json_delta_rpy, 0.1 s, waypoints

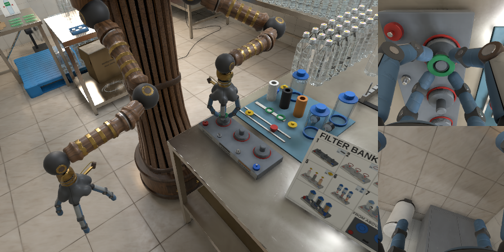R 625 -554 -7, 0 0 -100, 99 -17 0, 195, tips 0 -110 179, 109 0 179, 0 109 179, -109 0 179. L 517 171 91, -1 0 -100, -82 58 0, 40, tips 0 30 178, 31 0 178, 0 -29 178, -31 0 178. Base. Camera 1322 -324 924, -68 26 -69, 43 90 -8

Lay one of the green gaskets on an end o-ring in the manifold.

{"right": {"position": {"x": 0.2, "y": -0.2, "z": -0.4}, "middle": {"middle_x": 0.0, "middle_y": -0.1, "middle_z": 0.0}}, "left": {"position": {"x": 0.5, "y": -0.4, "z": -19.1}, "rotation": {"roll": 0.7, "pitch": -0.4, "yaw": 0.4}, "grip": 0.13, "thumb": {"thumb_x": 0.0, "thumb_y": -1.2, "thumb_z": -0.5}, "index": {"index_x": -1.3, "index_y": -0.3, "index_z": -0.2}, "middle": {"middle_x": -0.1, "middle_y": 2.4, "middle_z": -0.4}, "ring": {"ring_x": 3.0, "ring_y": 1.0, "ring_z": -1.0}}, "base": {"forward": 0.0, "left": -0.3, "turn_left": 0.0}}
